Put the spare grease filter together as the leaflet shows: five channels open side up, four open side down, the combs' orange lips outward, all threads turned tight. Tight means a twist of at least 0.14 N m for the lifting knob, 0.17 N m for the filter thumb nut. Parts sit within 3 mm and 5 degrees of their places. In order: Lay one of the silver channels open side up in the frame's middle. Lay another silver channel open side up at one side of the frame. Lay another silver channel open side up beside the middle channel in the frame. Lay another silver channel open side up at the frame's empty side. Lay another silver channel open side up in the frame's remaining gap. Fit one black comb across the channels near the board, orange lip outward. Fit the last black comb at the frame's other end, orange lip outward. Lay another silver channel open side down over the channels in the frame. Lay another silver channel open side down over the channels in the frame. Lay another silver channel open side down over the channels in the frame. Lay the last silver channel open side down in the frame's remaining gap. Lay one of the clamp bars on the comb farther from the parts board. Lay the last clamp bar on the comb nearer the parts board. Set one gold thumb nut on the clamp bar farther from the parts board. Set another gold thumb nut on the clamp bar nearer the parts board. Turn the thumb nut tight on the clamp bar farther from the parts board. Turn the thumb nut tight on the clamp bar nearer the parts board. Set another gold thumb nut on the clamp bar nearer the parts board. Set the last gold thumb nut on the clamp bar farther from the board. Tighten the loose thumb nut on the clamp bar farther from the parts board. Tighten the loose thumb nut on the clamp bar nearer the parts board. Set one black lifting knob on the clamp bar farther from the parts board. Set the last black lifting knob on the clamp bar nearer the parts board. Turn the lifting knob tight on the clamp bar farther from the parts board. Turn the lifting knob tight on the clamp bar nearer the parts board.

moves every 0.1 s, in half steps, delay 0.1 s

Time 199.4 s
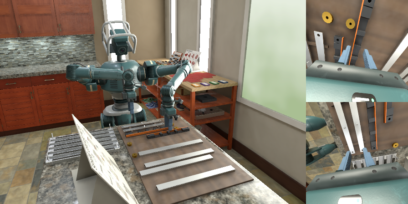C519 R463621559500600500534500406036e388561560 L516641541500600500535500406039e545569607

L498528501
L499530498
L499524498
L500516500
L500508500
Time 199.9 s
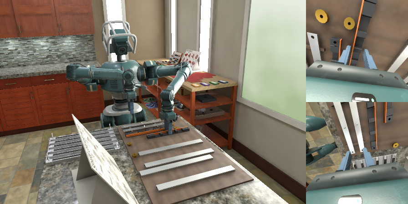C519 R463621559500600500534500406036e388561560 L515648541500600500534500406039e545572606

hold
hold
R500500500500500500503 L500500500498500501461
hold
hold
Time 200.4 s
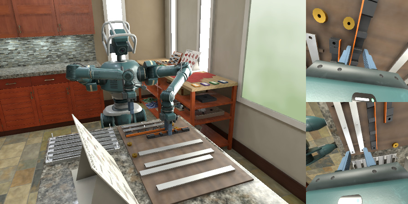C519 R463621559500600500534500406039e388561560 L516649541500600499534499406033e545572606

hold
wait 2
L500498500
L500484500
L501466502
L501444513500506500500
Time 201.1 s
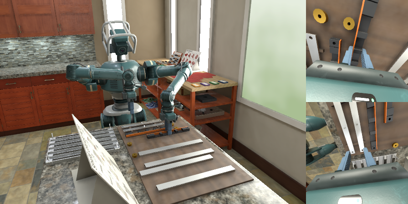C519 R463621559500600500534500406039e388561560 L516648541500600499534499406026e545572607

L502434527502514499500
L503440552502532499500
L502456572500550500500
L504470578500558500500e539480558
L504476573501560502500
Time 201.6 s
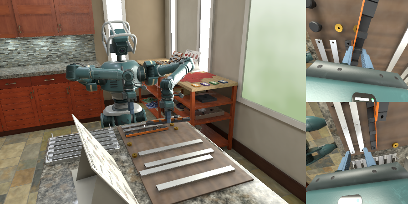C519 R463621559500600500534500406039e388561560 L516634551500600499512499401026e552565616

L502480568503560501500
L502480568502562499500
L502480568500562500500
L503478570500560500500
L503478574500558500500
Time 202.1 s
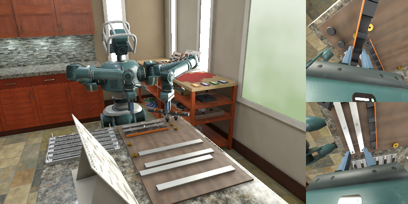C519 R463621559500600500534500406039e388562560 L516628570499600499456499410026e561564630

R502502499 L503478576502552499500
R512506493 L501482564502538499500
R527514486 L500486545500524500500e512502538
R544524475 L500494523503512501500e505498519
R558532467 L501498508503504501500
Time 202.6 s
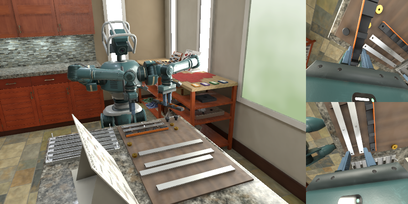C519 R466623557500600500534500406039e390563560 L517622587500600499424499435026e566566644

R567536462
R567538462
R559546469
R546552476
R527546486
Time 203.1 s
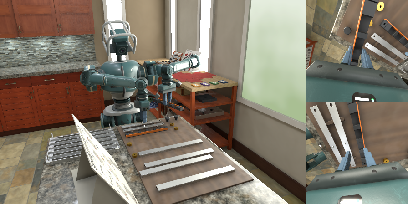C519 R482633548500600500534500406039e408571562 L517622588499600500423499437026e566566645

R509536495
R499520498
R500508500
hold
hold
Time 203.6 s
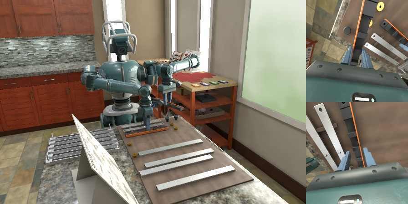C519 R485640546500600500534500406039e412576562 L517622588499600500423499437026e566566645

hold
R500510500
R500522500
R501530502
R500528500
R500524500
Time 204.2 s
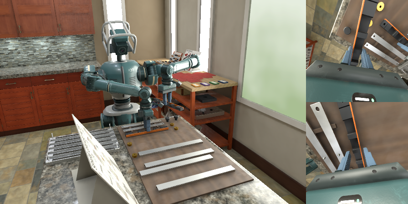C519 R486644546500600500534500406039e413578562 L517622588499600500423499437026e566566645

R500516500
R500508500
hold
hold
hold
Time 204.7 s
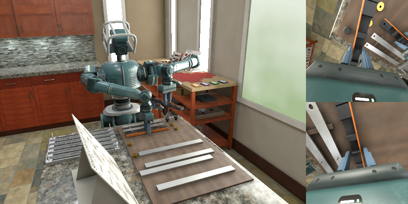C519 R486648546500600500534500406039e413580562 L517622588499600500423499437026e566566645

R500500500500500500461
hold
hold
hold
hold
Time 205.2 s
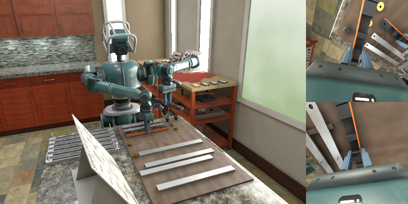C519 R486648546500600500534500406026e413580562 L517622588499600500423499437026e566566645

hold
R500490500
R500474500
R492452497500502500500
R477434491500508500500
R453434484500522500500 L495498491
R426450475500540500500 L486498475499500498500
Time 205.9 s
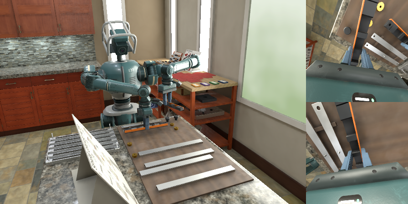C519 R484639546500600500531500405026e410575561 L517622588499600500423499437026e566566645

R409466468500554500500 L474500454
R408474467500562500500e415470492 L462500435
R414478471500562500500e424472497 L456500425
R416478472500562500500e428474502 L453498417
R416478470500562500500 L453498417
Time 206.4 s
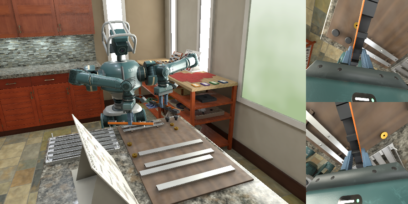C519 R462629538501600499483499401026e389567558 L509622575500600500423500437026e560561630

R416478470502564499500 L455498421
R414478471503560501500 L462498433
R411476470501556502500 L470498449
R419478473500544500500 L482500470
R438484479500528500500 L493500488
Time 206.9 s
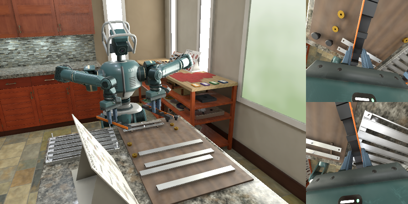C519 R439623529501600500433500426026e370563561 L499622556500600500423500437026e547560613

R463490488501514502500
hold
R497498499498502501500
hold
hold
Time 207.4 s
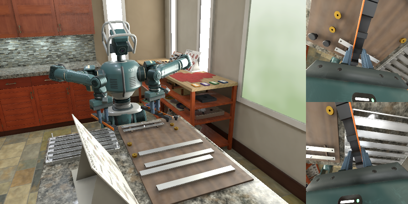C519 R430621526500600499423500437026e363562562 L498622554500600499423499437026e546560612

B501498496
B502493483
B503486466
B504480451
B505475440
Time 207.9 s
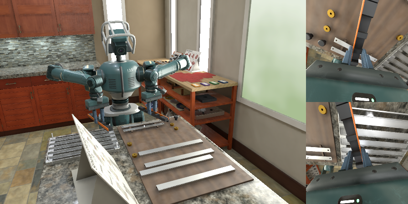C519 R421621526500600499420499440026e356562565 L491622550499600499420499440026e541560605

B506473434
B506473435
B505476440
B504480451
B503486465
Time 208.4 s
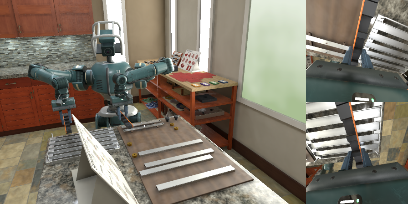C519 R377621527501600499408500461026e323562580 L450622534500600500408500461026e512560576

B502493483
hold
hold
hold
hold
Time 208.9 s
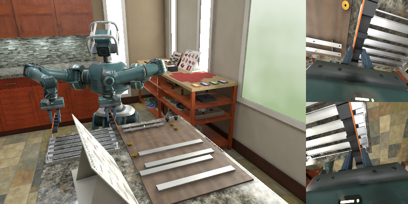C519 R365621529500600499406500467026e315562586 L439622532500600500406499467026e503560570

hold
hold
hold
R502506482501500502500 L493514498501500497500
R503512463500500504500 L483530496502500495500
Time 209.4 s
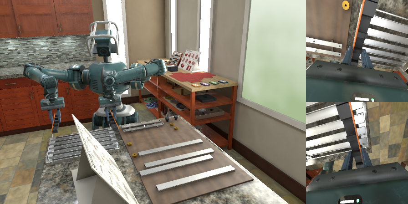C519 R365621529500600499406500467026e315562586 L439622532500600500406500467026e503560570

R504522438 L480546493
R505528423 L480554493
R506534421 L488550496
R507540429 L496538500
R504542455 L500520500
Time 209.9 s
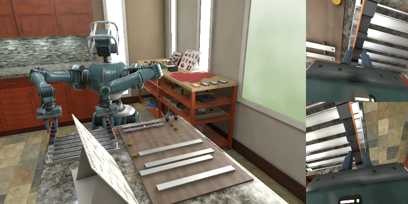C519 R367628511498600499406498467026e327568577 L434635530502600501406502467026e498565566

R502538482
R500522496
R500508500
hold
hold
hold
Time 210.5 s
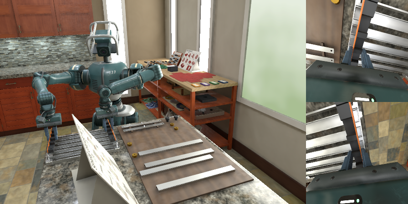C519 R367635507498600498406498467026e332573573 L434636530502600501406502467026e498566565

R485502495501502497500 L518502508499500503500
R472508489502502495500 L533504513500502504500
R478512493 L525508510500502504500
R493512498 L508510503
R500512500 L501512502
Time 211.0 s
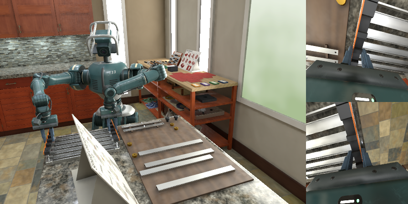C519 R363637505501600500405501467026e331575573 L439638532499600500405499468026e504567567

R500512500 L500514500
R500518500 L500520500
R500524500 L500524500
R500528500 L500526500
R500524500 L500524500
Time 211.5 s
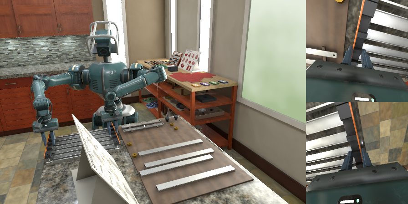C519 R363642505501600500405501467026e331577573 L439643532499600500405499467026e503569567

R500518500 L500520500
R501514502 L500512500
R501508502 L500506500
R500502500
hold
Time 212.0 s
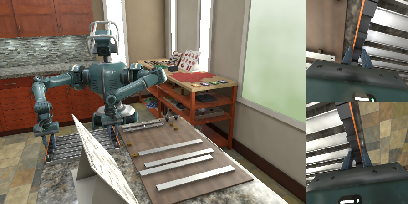C519 R363646505501600499405500467026e331580573 L439647532499600500405499468026e503571566

hold
R500500500500500500513 L500500500500500500513
hold
hold
hold
hold
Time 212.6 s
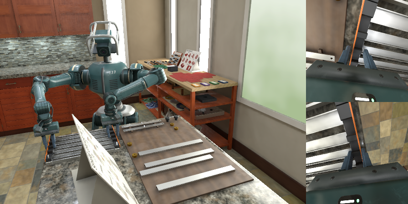C519 R363646505501600499405500467026e331580573 L439647532499600500405499468039e503572566

R500502500
R500498500 L500498500
R500482500 L500484500
R503464501 L502466499
R515444505500504500500 L511446496500502500500
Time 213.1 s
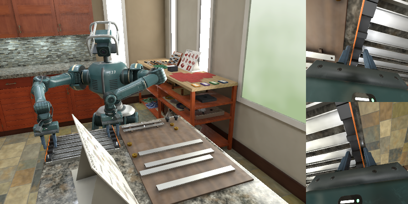C519 R363644505501600499405500467039e331579573 L439646532499600500405499467039e503571566

R534432511500508500500 L524434491500510500500e520468518
R562442523500518500500 L553440482500524500500
R586460534500528500500 L579452472500536500500
R597472536500534500500e536468495 L592464465500546500500
R600476537500538500500e545468494 L592468465500550500500
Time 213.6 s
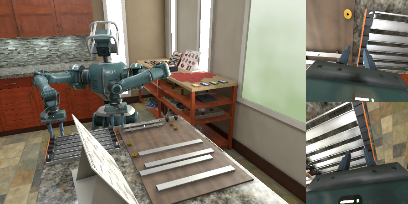C519 R375630510501600499402501480039e334571573 L450631528499600500401499483039e511566571

R598476538500540500500 L589470468499548498500
R598474538502540499500 L583472470499542498500
R595476536502536499500 L567480474500530500500
R589478532500530500500 L547486482500518500500
R570484527500522500500 L522494491
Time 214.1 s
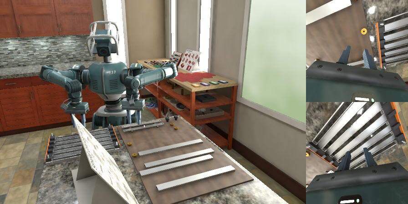C519 R402624521500600500401500515039e347564572 L472623520499600500402499522039e520567578

R548488518500512500500
R523494510 L500500500
R508498503500502500500
hold
hold
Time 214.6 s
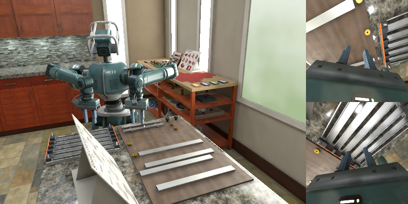C519 R413621525500600499403500526039e354561572 L475622519500600500403500525039e521567579

L500500500500502500500
B498501497
L500500500500500500500 B494503492
B490506486
B486509481
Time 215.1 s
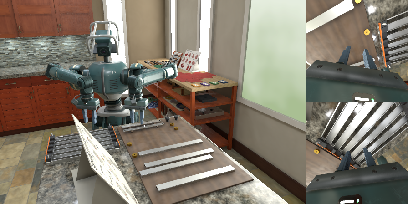C519 R412621526500600500404500527039e354561574 L475623519500600500404500527039e521567579

B482511475
L500500500 B478513469
B475515464
B471518459
B468520454
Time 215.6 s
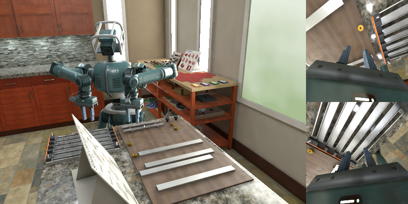C519 R407621536500600500407500537039e354561590 L468622524500600500407500536039e520567578

B464522449
B461525445
B459527440
B456529436
B453530432
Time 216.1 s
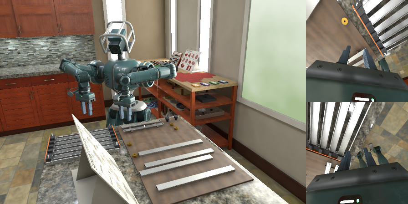C519 R399621558500600500416500554039e358561621 L457622534500600500416500554039e519567577

B451532429
B449534426
B447535423
B446536420
B444538418
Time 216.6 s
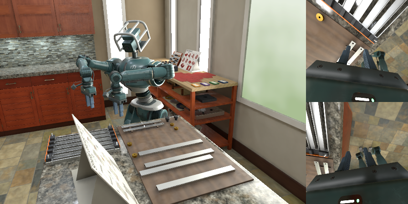C519 R396621590500600500434500575039e373561661 L445622551500600500433500574039e516567576

B443539417
R502500499500500500500 B442539415
B442539414
B441540413
B441540413
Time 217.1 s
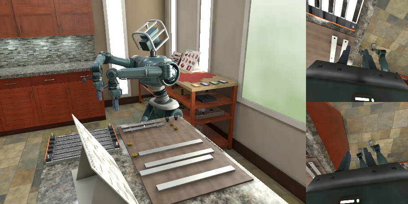C519 R403621626500600499460500592039e403561701 L437622574500600500460500591039e512567575

B441540413
B441540414
B442539415
B443538417
B444538418
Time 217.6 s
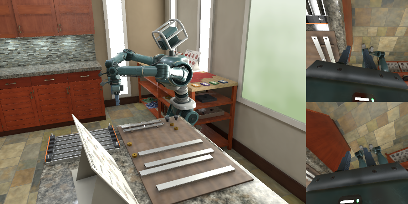C519 R422621659500600500492500600039e446562731 L438622599500600500491500600039e509567576

B445537420
R499500498 B447535422
B448534425
B450533428
B453531431
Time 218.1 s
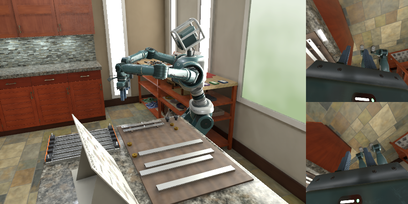C519 R447621683499600500521500598039e491562744 L445622620500600500521500598039e506567577

B456529435
B458527439
B461525444
B464522448
B467520453
